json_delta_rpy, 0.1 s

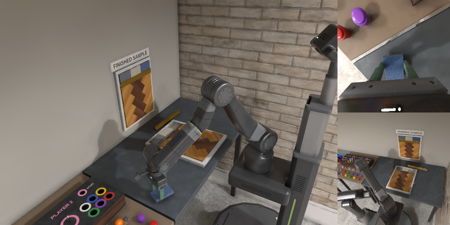R 389 450 39, 0 0 -100, 91 -42 0, 55. Base. Camera -152 1126 946, 49 -72 -49, -84 -54 -5

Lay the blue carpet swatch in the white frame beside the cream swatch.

{"arm": {"position": {"x": 5.1, "y": -10.6, "z": 10.0}, "rotation": {"roll": 0.0, "pitch": 0.0, "yaw": 0.5}, "grip": 0.45}}
